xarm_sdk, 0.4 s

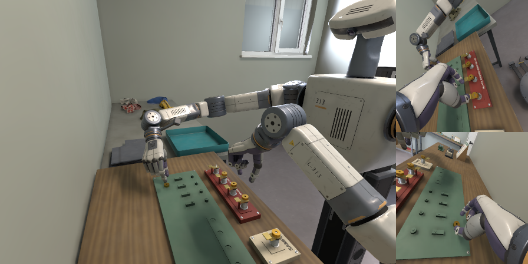R 633 -195 52, -21 23 -95, 33 93 15, 18, tips 15 24 124, 15 69 125, 6 43 75, -10 40 66, -22 39 59. L 429 -2 132, 0 0 -100, -23 97 0, 18, tips 15 -23 124, 16 -70 126, 6 -43 74, -10 -40 66, -22 -39 60. Base. Camera 740 439 457, -32 -88 -35, -94 34 0
right.set_servo_cartesian([633.0, -195.1, 52.1, 171.0, -15.5, 163.1])
right.set_gripper_position(156)
right.move_thumb(15.1, 23.7, 124.2)
right.move_index(15.0, 69.3, 125.1)
right.move_middle(6.5, 43.4, 74.5)
right.move_ring(-9.8, 40.0, 66.1)
right.move_little(-21.5, 39.0, 59.5)
left.set_servo_cartesian([429.3, -1.6, 132.2, 179.9, 0.1, -166.9])
left.set_gripper_position(160)
left.move_thumb(15.0, -23.4, 124.2)
left.move_index(15.6, -69.5, 125.5)
left.move_middle(6.3, -43.4, 74.0)
left.move_ring(-9.8, -39.9, 66.4)
left.move_little(-21.5, -39.3, 59.6)
base.move(0.0, 0.0, 0.0)

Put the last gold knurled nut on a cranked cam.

right.set_servo_cartesian([631.7, -193.7, 41.6, 177.2, -0.8, 178.6])
right.set_gripper_position(158)
right.move_thumb(15.3, 23.5, 124.2)
right.move_index(14.8, 69.7, 125.1)
right.move_middle(6.4, 43.4, 74.6)
right.move_ring(-9.8, 40.1, 66.0)
right.move_little(-21.3, 39.1, 59.5)
left.set_servo_cartesian([429.3, -1.6, 132.2, 180.0, 0.1, -166.9])
left.set_gripper_position(162)
left.move_thumb(15.6, -22.9, 124.7)
left.move_index(15.5, -69.4, 125.5)
left.move_middle(6.6, -43.6, 73.5)
left.move_ring(-9.9, -39.8, 66.4)
left.move_little(-21.4, -39.4, 59.6)
